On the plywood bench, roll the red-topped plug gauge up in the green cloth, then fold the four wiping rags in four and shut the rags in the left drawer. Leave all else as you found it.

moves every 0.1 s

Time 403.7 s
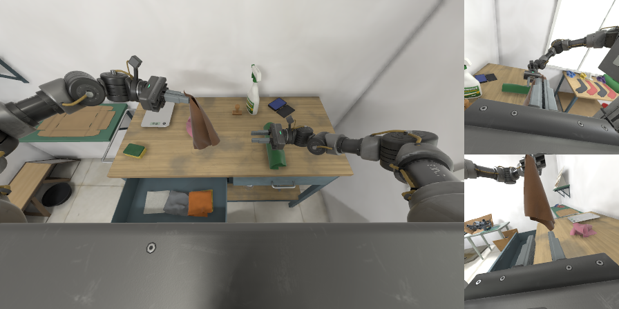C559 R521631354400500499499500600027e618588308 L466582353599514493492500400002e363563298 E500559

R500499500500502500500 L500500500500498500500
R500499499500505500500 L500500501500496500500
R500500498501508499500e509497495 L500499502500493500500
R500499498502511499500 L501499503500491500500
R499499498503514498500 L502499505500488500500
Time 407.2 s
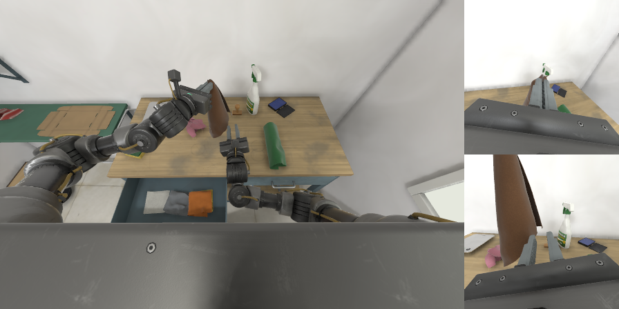C559 R500627364492496600597475506022e563633280 L480583373540515590591500459002e386593306 E500559

hold
hold
R500500500
hold
hold
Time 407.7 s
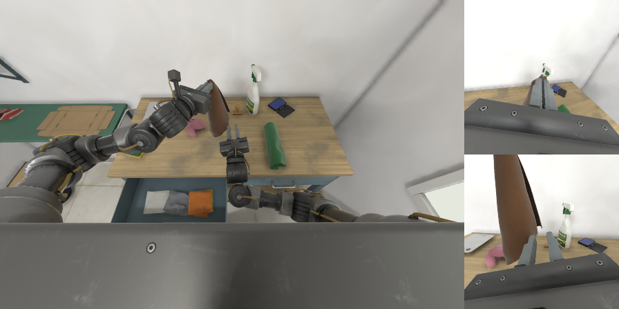C559 R500627364492496600597475506022e563633280 L480583373540515590591500459002e385593306 E500559

hold
hold
R500500502
R500499506e499502497
R501499510e498502496
R501499513e498500500
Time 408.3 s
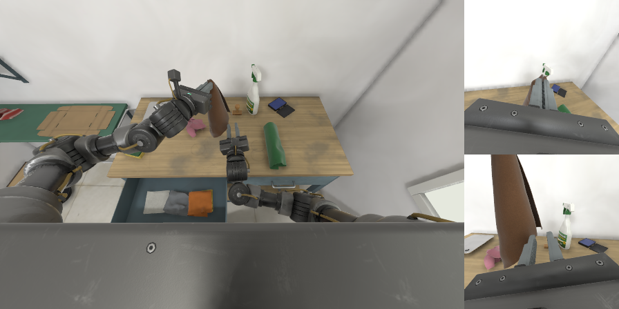C559 R500626367493496600597475506022e563634279 L480583373540515590591500459002e385593306 E500559

R501499518
R501498521
R501498522
R501499521
R500499518
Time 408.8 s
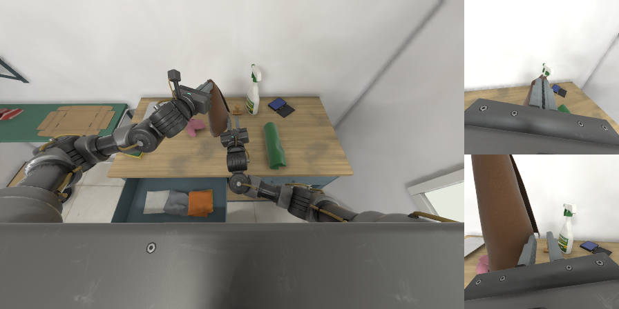C559 R501626377493496600597475506022e562631284 L480583373540515590591500459002e385593306 E500559

R500499515
R499499514
R499499513
R498499512
R498500510
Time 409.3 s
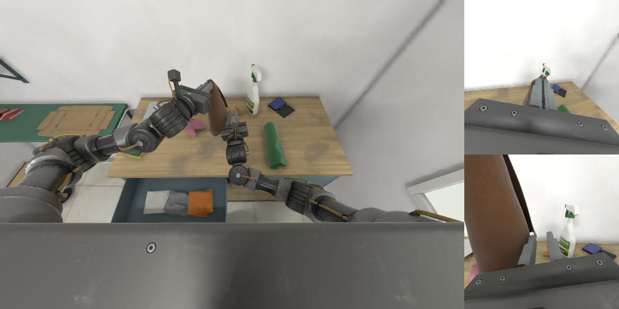C559 R500625384493496600597475506022e560629288 L480583373540515590591500459002e385593306 E500559

R499500507
R499500504
hold
hold
hold
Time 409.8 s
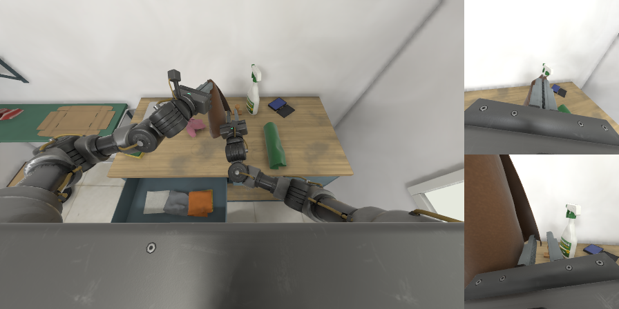C559 R500625386493496600597475506022e559629289 L480583373540515590591500459002e385593306 E500559

hold
hold
hold
hold
hold
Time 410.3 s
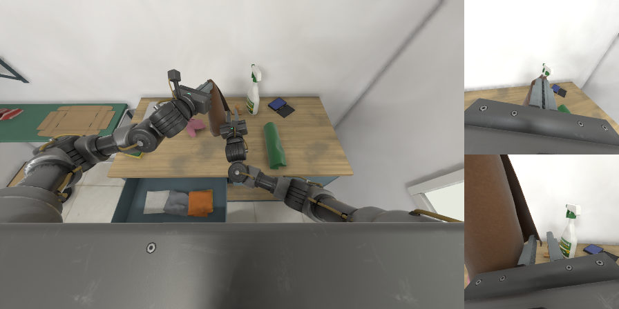C559 R500625386492496600597475506022e559628289 L480583373540515590591500459002e385593306 E500559

hold
hold
hold
hold
hold
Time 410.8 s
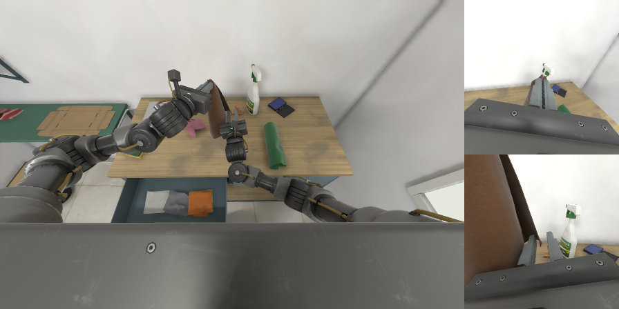C559 R500625386492496600597475506022e559629289 L480583373540515590591500459002e385593306 E500559

hold
hold
hold
hold
hold
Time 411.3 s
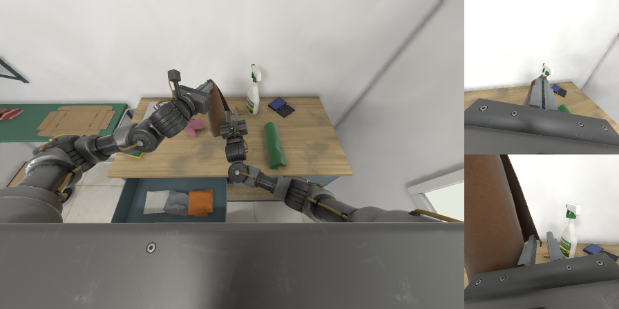C559 R500625386492496600597475506022e559629289 L480583373540515590591500459002e385593306 E500559

hold
hold
hold
hold
hold
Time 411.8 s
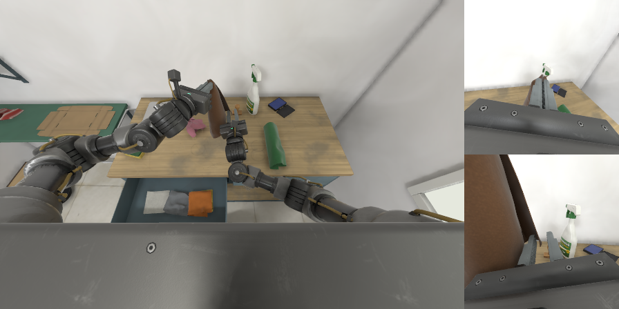C559 R500625386492496600597475506022e559629289 L480583373540515590591500459002e385593306 E500559

hold
hold
hold
hold
hold
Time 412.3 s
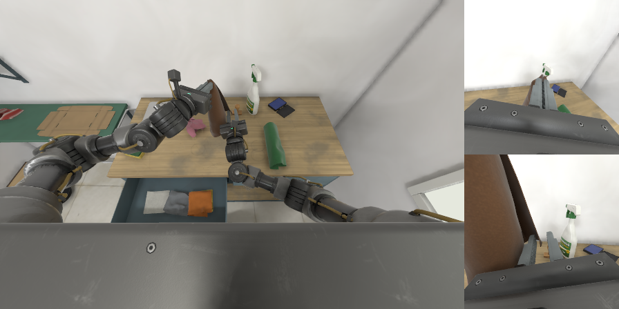C559 R500625386492496600597475506022e559629289 L480583373540515590591500459002e385593306 E500559

hold
hold
hold
hold
hold
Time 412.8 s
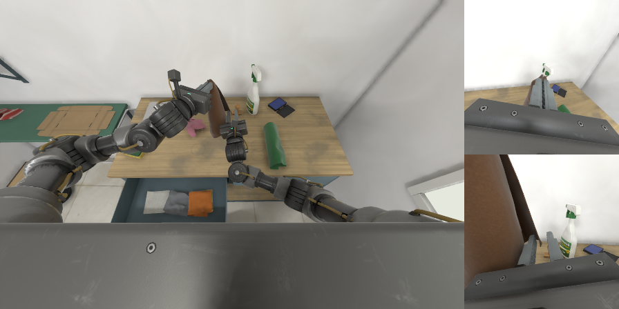C559 R500625386492496600597475506022e559629289 L480583373540515590591500459002e385593306 E500559

hold
R500500502
R500500505500500500478
hold
hold
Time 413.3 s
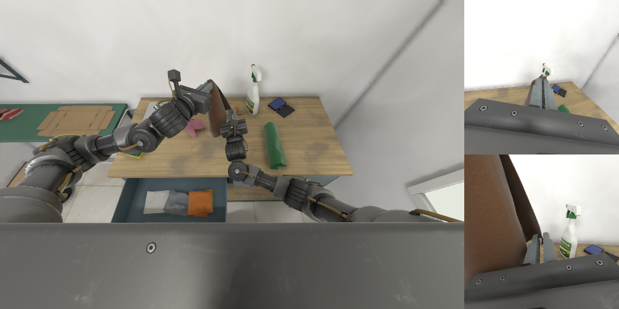C559 R500625387493496600597475506002e559628289 L480583373540515590591500459002e385593306 E500559

hold
hold
hold
hold
hold
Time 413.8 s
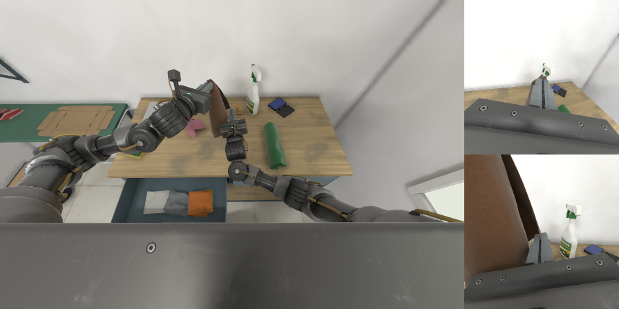C559 R500625387492496600597475506002e559628289 L480583373540515590591500459002e385593306 E500559

hold
hold
hold
hold
hold
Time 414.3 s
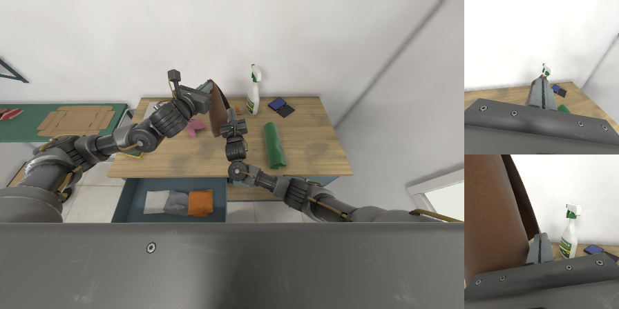C559 R500625387492496600597475506002e559628289 L480583373540515590591500459002e385593306 E500559

hold
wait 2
L500499499500502500500
R500499498500499499500 L499500499500504501500
R500499497499499498500 L499500498499509502500
R500500496498498497500 L498501497498513503500
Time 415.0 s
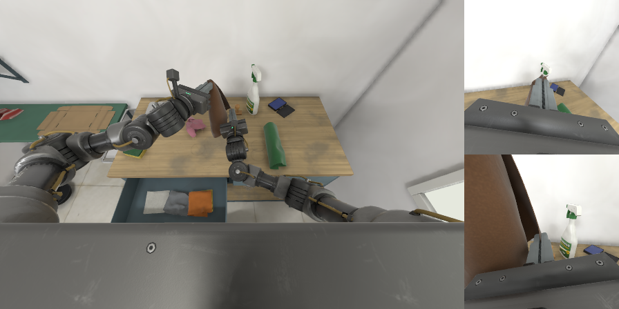C559 R500625387492496600596474507002e560628289 L480583373545515588589501454002e381588306 E500559

R500500495498498496500 L497502496496516504500
R500500494498497495500e512499503 L496504495495518504500
R501499494498497495500 L496504495495520505500
R502499494498497496500 L496504495495520505500
R500499494498497496500 L496503495496520505500
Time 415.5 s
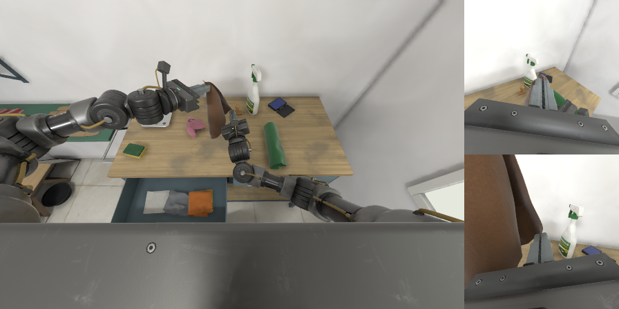C559 R500625384487501599594467513002e565628290 L479584371568524569571503430002e370571303 E500559

R501499494498498495500 L496502494496520504500
R501499494498497495500 L496502494496520504500
R501499494498497495500 L496502494496520504500
R501499494498497495500 L497502495496520504500e500484504
R501499494498497495500 L498502495496520505500e503483507
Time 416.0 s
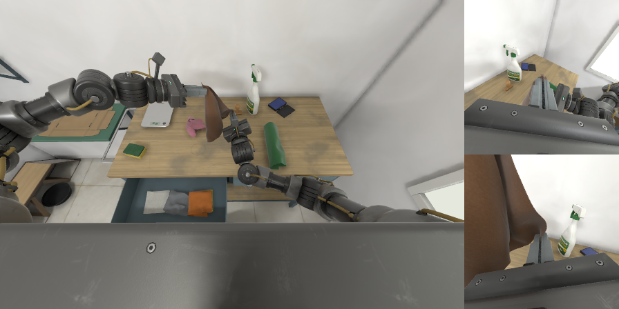C559 R500625381483506598590460518002e570628290 L477586368585533541543502410002e367564303 E500559

R501499494498497495500 L498503495498519506500e507484511
R502499495498497495500 L497503494499519506500e508485511
R502499495497497495500 L496503494500519507500
R502499494497497494500 L496502495500519507500
R502498494498497494500 L497503495501519508500
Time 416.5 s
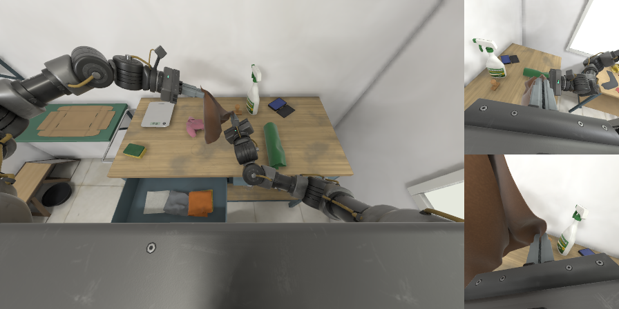C559 R501625378478512597585453525002e575627291 L475587366589544511511503401002e371556308 E500559

R502498494498497495500 L497503496501518508500
R502498495497497495500 L497503496502518509500
R503498495497497494500 L496504496502519509500
R503498495498497494500 L496504495502519509500
R502498494498496494500 L496504495501519508500
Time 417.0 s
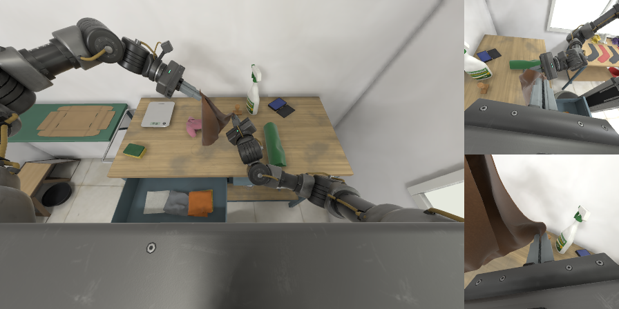C559 R502624375475518595578446531002e579626292 L473589363581556485478505403002e382544317 E500559

R503498494497497495500 L496503496501518508500
R503497494497497494500 L496503496501518508500
R502497494497497494500 L496504496501519509500
R502497494497496494500 L495504496502519509500
R503497494497496494500 L495504497503519508500
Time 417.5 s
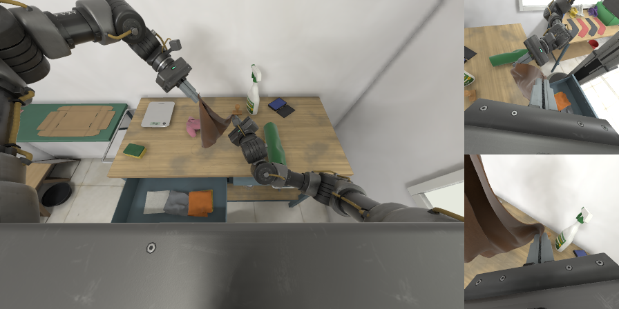C559 R503622372472525592570440538002e583624293 L470591362564567462448502415002e401529325 E500559

R503497494497496494500e510493507 L495504497505518507500
R502497493497497494500e508493507 L496505497506518506500
R502497493497497494500 L495505496508518505500
R502497494497496493500 L495505496508518505500
R502496494497496493500 L495505496508518504500
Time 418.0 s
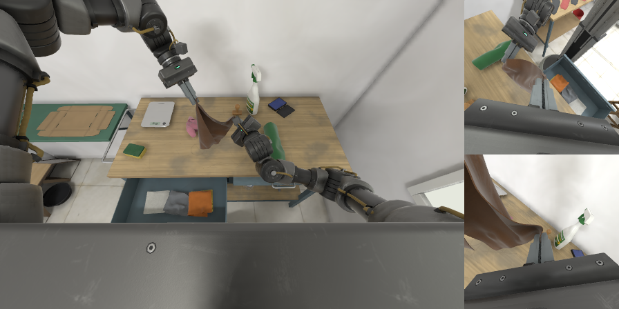C559 R505621369469533589561435545002e588621296 L468593360544577453424504435002e418518327 E500559

R503496494497496494500 L496506496508518504500
R503496494497496494500 L496506496509518504500
R503496494497496494500 L495506496509518505500
R502495493497496493500 L495506496509518505500
R502496493497496493500 L495506496508518505500
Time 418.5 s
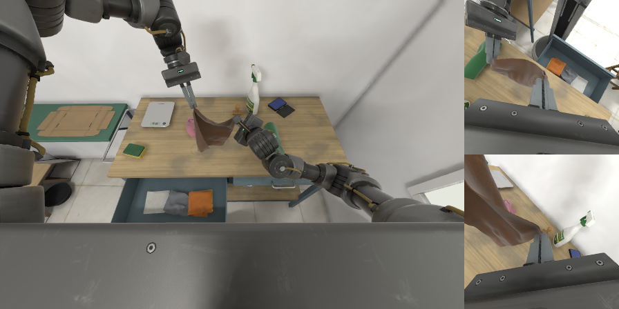C559 R506619367468540586551432552002e592617298 L466596358525585454409505460002e428511326 E500559

R501495493497496493500 L496506496508518504500e515493498
R500494492496496493500e495511488 L496506496508518504500e511497499
R500494492496496493500e486522479 L495507496508517504500e507499499
R498494492497495493500e470531470 L495507496508518504500e504498499
R500495492497495492500e457535464 L495506497509518502500e499498499
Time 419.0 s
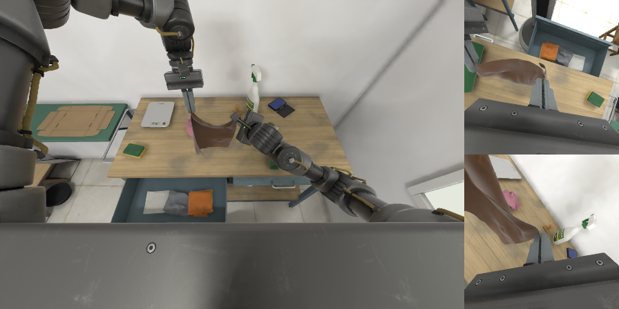C559 R506616363467550580537429559002e587624291 L463599356504593463400501493002e433509325 E500559

R501496492497496492500e445532462 L496506496508518500500e491499499
R503495493497496491500e445523470 L495507496508518498500e485502500
R501494492496496491500e449514478 L496508496508519498500e483503500
R501493492496496491500 L496508497508519498500e482504500
R502492492496495491500 L497508497507519497500
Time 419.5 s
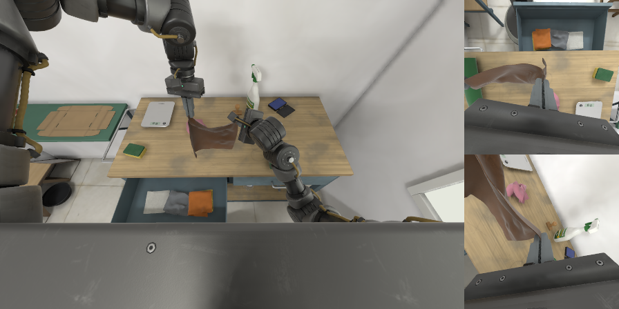C559 R507614359469559574522428566002e562635276 L461603355496597477403502526002e427510326 E500559

R502493492496495491500 L497508496507518497500
R500493491496495491500 L497508495508518497500
R500493491496495490500 L497509495508518497500
R499493491496495491500 L497508496507517497500
R500494493496496493500 L497507496505514498500
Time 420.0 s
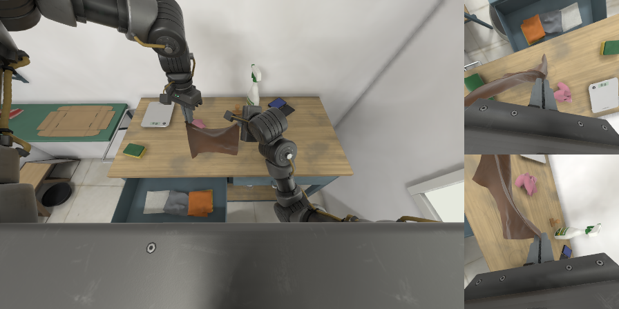C559 R507611355472568568506431572002e550633278 L460607353495599490415501552002e419509324 E500559

R500496495497497495500 L498505497504510498500
R500497496498498496500 L499504498503507499500
hold
hold
hold
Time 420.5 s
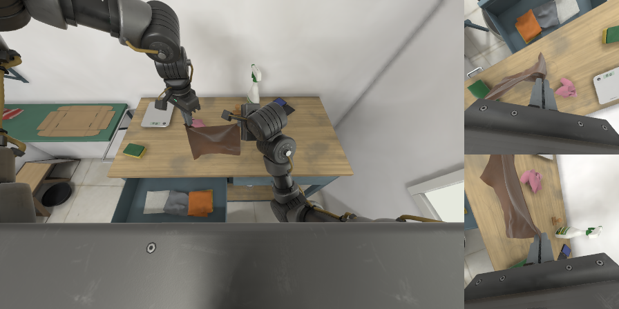C559 R507609352475572564499433574002e548632280 L459609352496600496422500563002e417509323 E500559

hold
hold
R500500500
hold
hold
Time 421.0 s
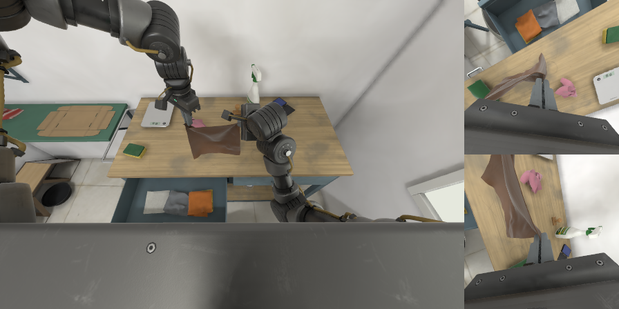C559 R507609353475572564499433574002e548632280 L459609352496600496422500563002e417509323 E500559

hold
hold
hold
hold
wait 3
R500502497501500500500 L500502497500501500500
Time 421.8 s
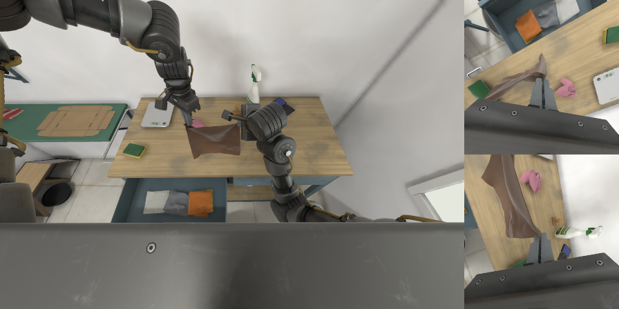C559 R507609353475572564499433574002e548632280 L459609352496600496422500563002e417509323 E500559

R500504494502500500500 L500504494
R501508489503500500500 L500508489500502500500
R501511485504500500500 L500511485500502500500
R501517483504500500500 L499517483500502500500
R501520485503500500500 L499520485
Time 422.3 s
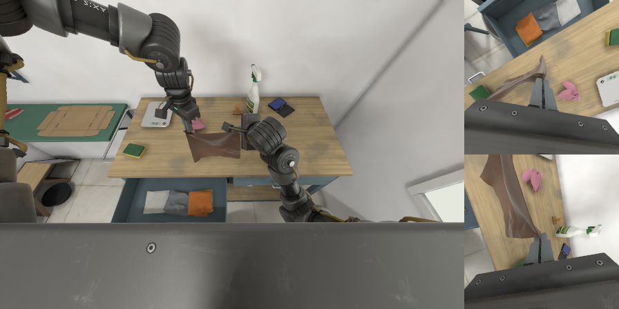C559 R508614347475568569499429570002e558635276 L459614346496600496424500565002e415511324 E500559

R501523490 L499522490500501500500
R501522495 L499522496
R500521500500499500500 L499521501e497522507
R500519505 L500518505e498522507
R500516510 L500515510
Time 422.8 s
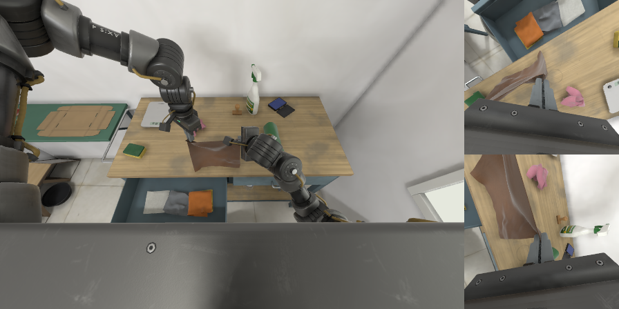C559 R508623345475568569499428569002e569636273 L459623344496600496425500566002e414520327 E500559

R500512515499500500500 L500513515
R500511517498500500500 L500512518
R500511518 L499512518
R500513518 L499512518501500500500
R501514519500500500500 L500514518e506517505
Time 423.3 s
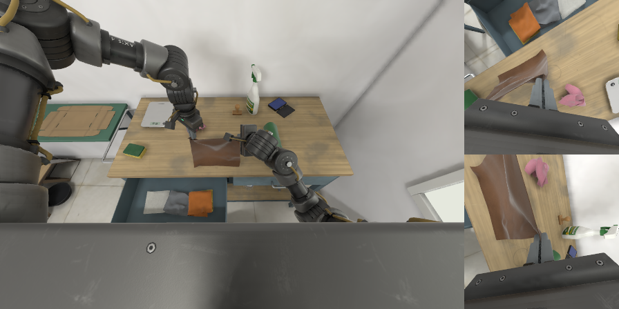C559 R508631354475569568499429571002e570636274 L458631353496600496425500566002e417526330 E500559

R501515518 L501515519502500500500e504521505
R500515518499500500500 L500515519e503519504
R500516518499500500500 L499516519503500500500
R499515518 L499516517
R500516517 L499516517503501500500
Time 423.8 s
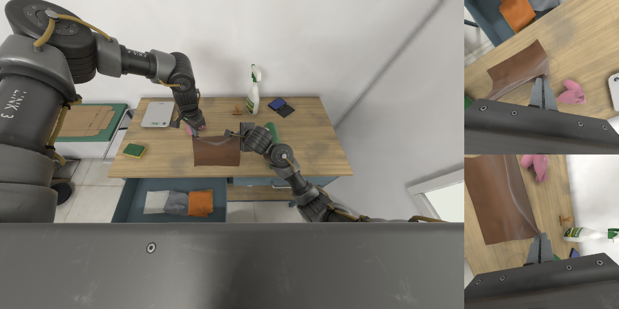C559 R508639363475570567499430572002e572634279 L458639362496600499425498566002e420535332 E500559

R500516517499500500500 L500516517
R500516516 L500516517502500500500e507517503
R500516516e498497506 L500517517502500500500e506522502
R500517517499500500500e499498507 L500517517503500500500e507521502
R500518516 L499518516
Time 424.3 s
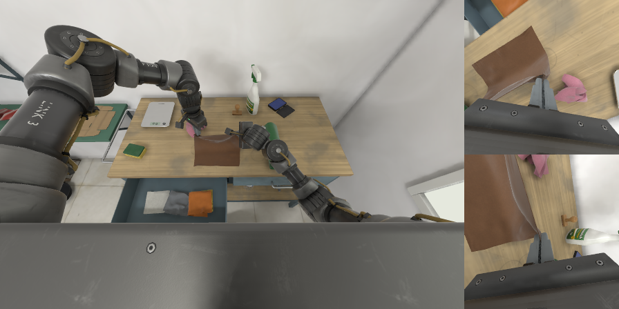C559 R508648372475571566499432573002e573632283 L458647371496600502425496566002e424545333 E500559

R500516517499500500500 L500516517503500500500
R500517515 L500518516
R500515514499500500500 L500516515503500500500
R500513511 L499513512
R500510508 L500509509502500500500e504514500
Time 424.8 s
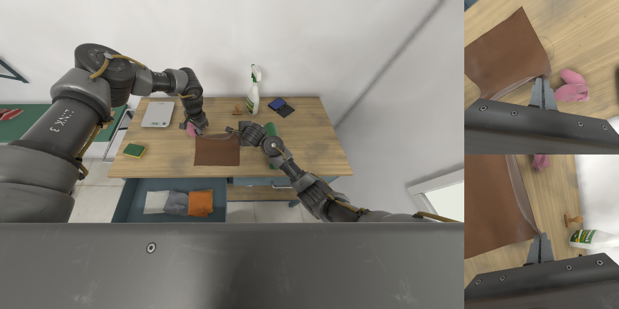C559 R507655379475572565499433574002e572630287 L458655379496600506425494566002e429552333 E500559

R500506505 L500506505e502512500
L500503503e500508499
R500500501
R500500500 L500500500
hold
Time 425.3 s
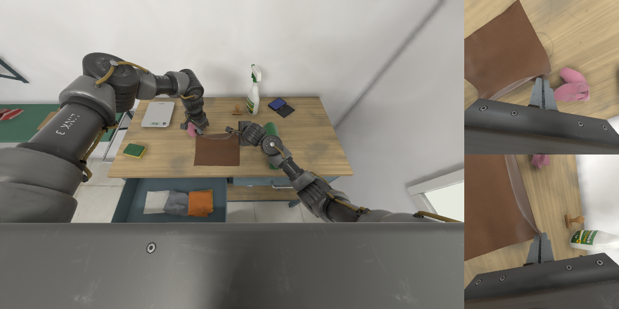C559 R507657381475572565499433574002e572629288 L458657380496600506425493566002e429556333 E500559

hold
hold
R500500497 L500500498
R500500495 L500500495
R499500490 L499500491499500500500
R499501486 L499501488
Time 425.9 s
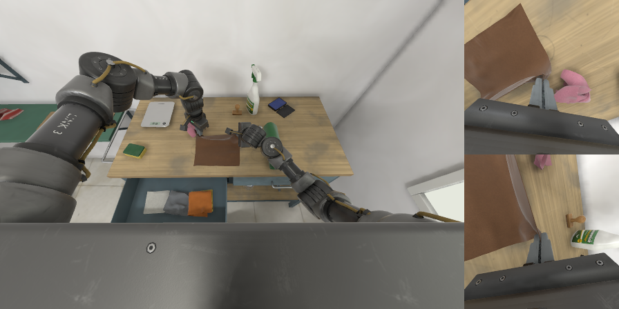C559 R507657378475572565499433574002e572630286 L458657378496600506425493566002e428555333 E500559

R499503482 L499502484498500500500
R499504480 L499504481498500500500
R500505479 L500505480498500500500
R499507479499499500500 L500507480498500500500
R500509480 L499509481498500500500
